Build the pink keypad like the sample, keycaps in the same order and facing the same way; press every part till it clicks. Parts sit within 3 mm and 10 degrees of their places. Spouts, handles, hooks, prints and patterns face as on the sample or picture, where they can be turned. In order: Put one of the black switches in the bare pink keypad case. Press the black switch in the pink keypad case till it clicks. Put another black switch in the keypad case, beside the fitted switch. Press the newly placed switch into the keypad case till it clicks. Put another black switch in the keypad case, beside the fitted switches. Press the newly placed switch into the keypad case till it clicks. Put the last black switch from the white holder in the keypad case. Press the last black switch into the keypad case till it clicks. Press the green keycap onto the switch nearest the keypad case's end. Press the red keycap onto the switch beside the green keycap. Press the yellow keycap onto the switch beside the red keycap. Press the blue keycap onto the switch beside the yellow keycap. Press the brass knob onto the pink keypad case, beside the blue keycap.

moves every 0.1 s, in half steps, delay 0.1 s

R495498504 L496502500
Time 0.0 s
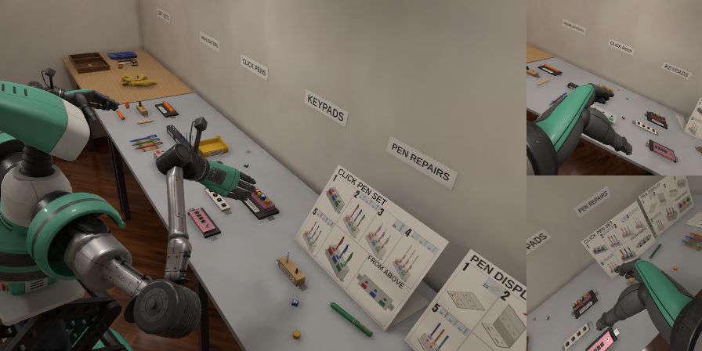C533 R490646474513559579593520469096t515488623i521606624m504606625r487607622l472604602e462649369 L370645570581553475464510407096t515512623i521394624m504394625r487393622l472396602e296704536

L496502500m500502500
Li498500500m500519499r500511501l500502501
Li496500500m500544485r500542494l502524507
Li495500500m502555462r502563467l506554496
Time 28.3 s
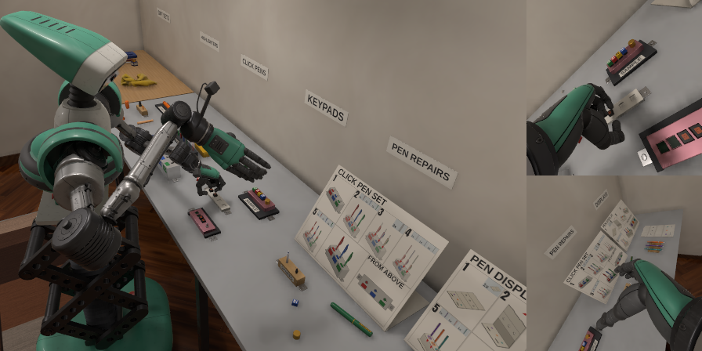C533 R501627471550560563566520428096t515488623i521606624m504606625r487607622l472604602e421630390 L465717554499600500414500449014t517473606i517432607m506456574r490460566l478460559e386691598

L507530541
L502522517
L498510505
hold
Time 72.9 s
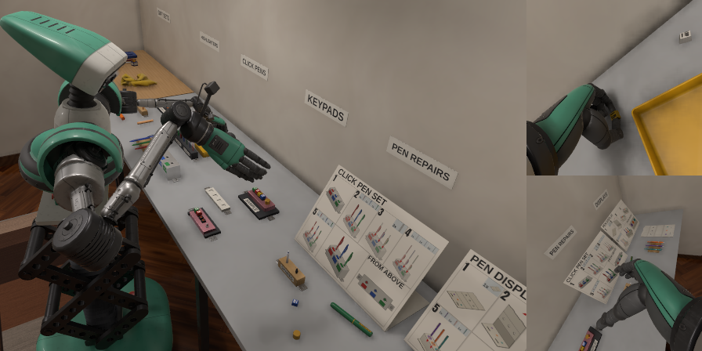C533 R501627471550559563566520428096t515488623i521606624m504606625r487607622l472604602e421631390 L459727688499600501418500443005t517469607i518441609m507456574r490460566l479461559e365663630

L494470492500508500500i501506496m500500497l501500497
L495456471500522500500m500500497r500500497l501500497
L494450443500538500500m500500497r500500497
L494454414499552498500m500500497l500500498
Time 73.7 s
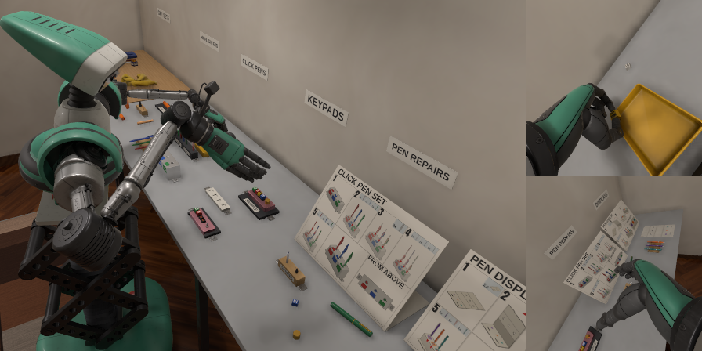C533 R501627471550559563566520428096t515488623i521606624m504606625r487607622l472604602e421631390 L459714666499600501401500487005t518468607i518440608m507456567r491460559l479461554e354654633

L492484384498564501500
L494486383497564499500m500499498r499499499l500499499
L494488383497564499500
L496488382497562499500
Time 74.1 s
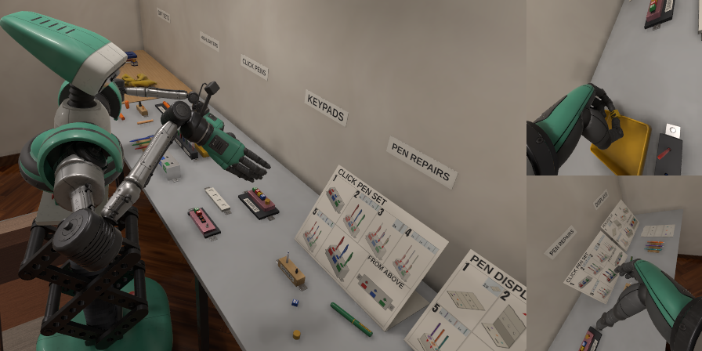C533 R501627471550560563566520428096t515488623i521606624m504606625r487607622l472604602e421631390 L459710642499600502405499531005t518468607i518440608m507456564r490459557l479460552e353652633

L496492382497562499500r500498499l500499499
L496494382497564499500
L496494382497564499500
L497494381499562498500
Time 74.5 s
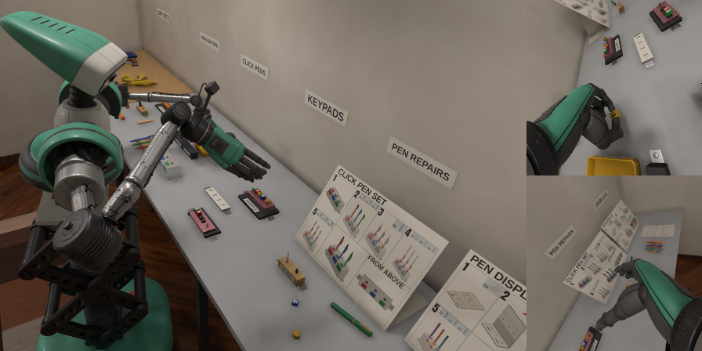C533 R501627471550560563566520428096t515488623i521606624m504606625r487607622l472604602e421631390 L459709617500600501428499569005t518468607i518440608m507455563r490457556l478458551e357658632

L497496381500562500500
L496498382498562501500
L496500382498562501500e589538463
L497502384498562501500
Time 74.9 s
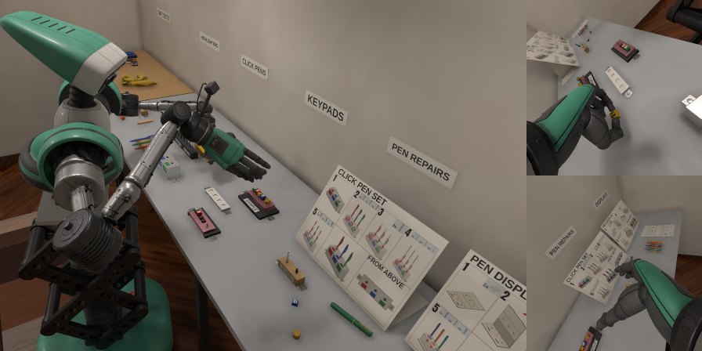C533 R501627471550560563566520428096t515488623i521606624m504606625r487607622l472604602e421631390 L459708593501600501465499594005t518468607i518440608m507455563r490457556l478458551e369666628

L497502384500562500500
L497504384500562500500
L497504384500560500500
L497508384498560501500
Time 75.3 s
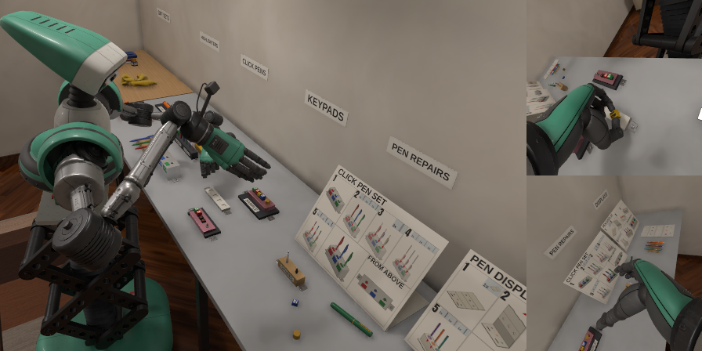C533 R501627471550560563566520428096t515488623i521606624m504606625r487607622l472604602e421631390 L459708569501600501510499600005t518468607i518440608m507455563r490457556l478458551e385672619

L497510384498562501500
L497512384499562498500
L497514384499560498500
L497522390500558500500
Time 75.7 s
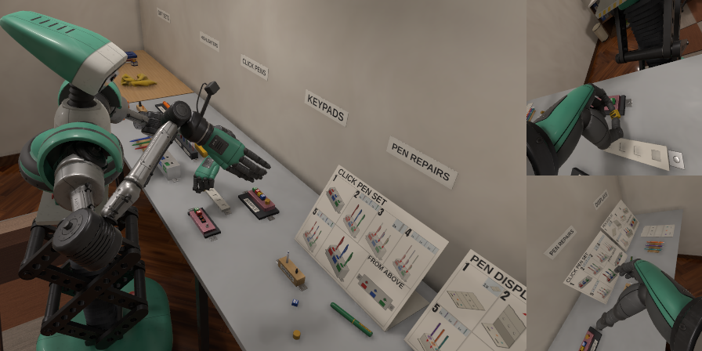C533 R501627471550560563566520428096t515488623i521606624m504606625r487607622l472604602e421631390 L459710544501600500552500586005t518468607i518440608m507455563r490457556l478458551e402676604

L495526400500556500500e573480409
L495530427500544500500e558470432
L496530455499530498500e541470456
L497520481497516499500e523482473
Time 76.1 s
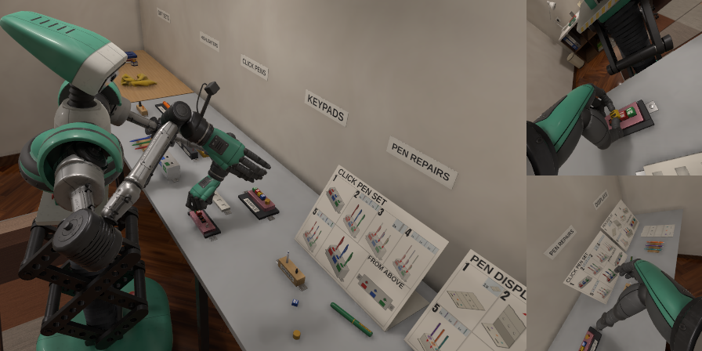C533 R501627470550560563566520428096t515488623i521606624m504606625r487607622l472604602e421631390 L459715524500600500580500560005t518468607i518440608m507455563r490457556l478458551e416673588

hold
hold
hold
hold
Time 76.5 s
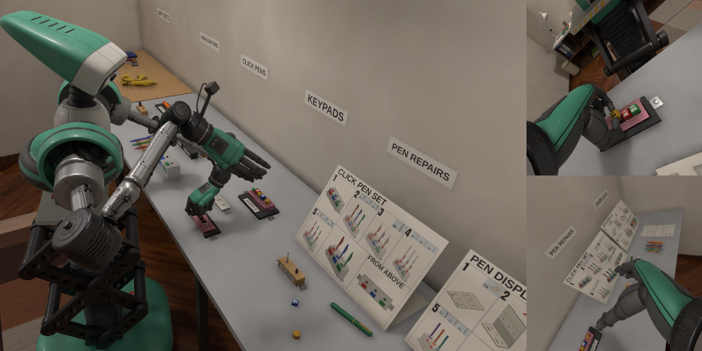C533 R501627471550560563566520428096t515488623i521606624m504606625r487607622l472604602e421631390 L459718522500600499584500554005t518468607i518440608m507455563r490457556l478458551e418671586

hold
Lt498496498i501508496
L498500501
hold
hold
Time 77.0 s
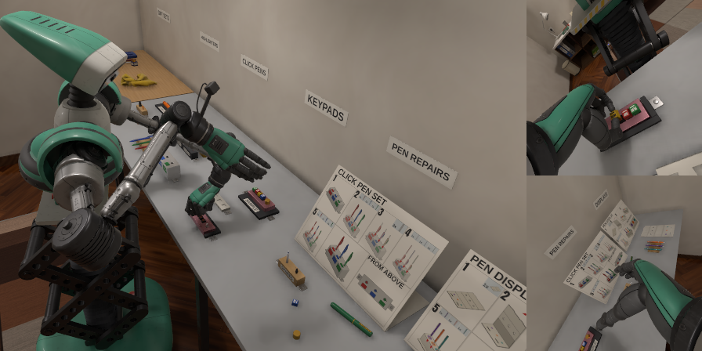C533 R501627471550560563566520428096t515488623i521606624m504606625r487607622l472604602e421631390 L459718522501600499584500554005t517468607i518440608m507455563r490457556l478458551e418671586

hold
L499506503503494496500
L500512504506488495500e504490505
L500514504505490496500e507486505
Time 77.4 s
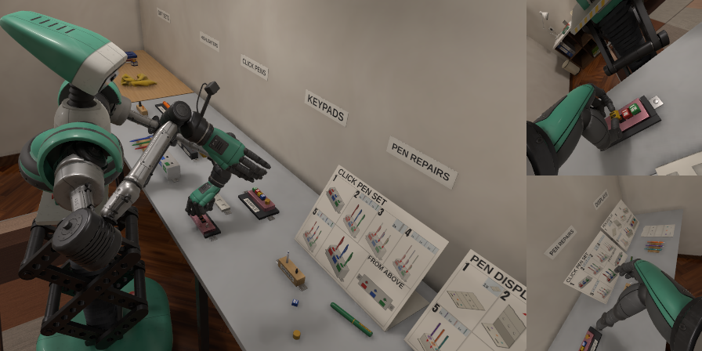C533 R501627471550560563566520428096t515488623i521606624m504606625r487607622l472604602e421631390 L460718522501600500583499555005t516468607i518440608m507455563r490457556l478458551e418671586

L499512503e509486500
L497512499
L496510500
hold
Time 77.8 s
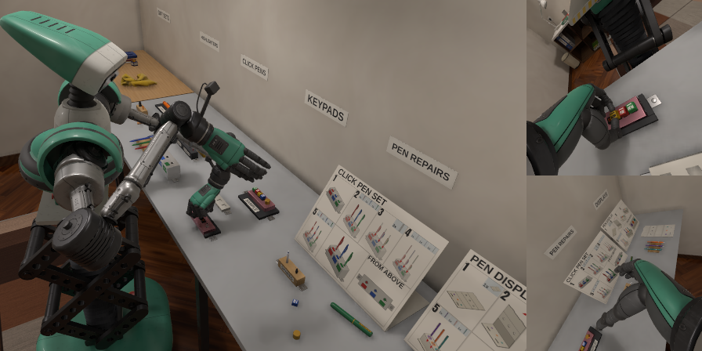C533 R501627471550560563566520428096t515488623i521606624m504606625r487607622l472604602e421631390 L460720522503600502581496559005t516468607i518440608m507455563r490457556l478458551e418669588

L498502501
hold
hold
L498506501503504496500t502490494i503513492m500500501r500500501l500500501
